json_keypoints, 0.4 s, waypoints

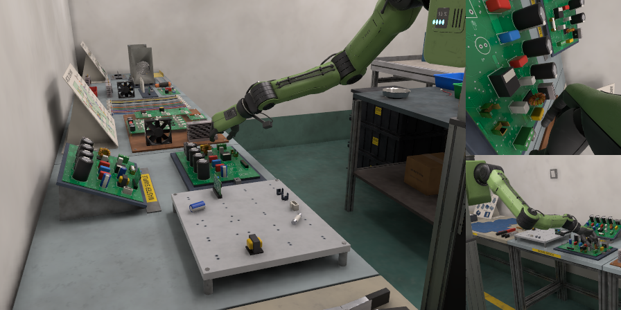R 430 -575 17, -4 -68 -73, 100 -4 -2, 24, tips 15 20 124, 15 74 126, 6 44 72, -10 40 65. Base. Camera 840 677 414, -32 -89 -33, -94 34 -2
{"arm": {"points": [435.1, -493.6, 105.2, 408.1, -573.9, 17.5, 452.1, -575.9, 16.8], "thumb": [15.4, 19.9, 124.2], "index": [14.9, 74.0, 125.8], "middle": [6.0, 43.8, 72.1], "ring": [-9.8, 40.1, 64.5]}, "base": [0.0, 0.0, 0.000]}

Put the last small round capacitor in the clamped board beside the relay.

{"arm": {"points": [434.9, -494.4, 113.4, 408.0, -574.7, 25.6, 451.9, -576.6, 24.9], "index": [14.8, 74.2, 125.7], "middle": [5.8, 44.1, 73.7], "ring": [-9.8, 40.4, 66.1]}}
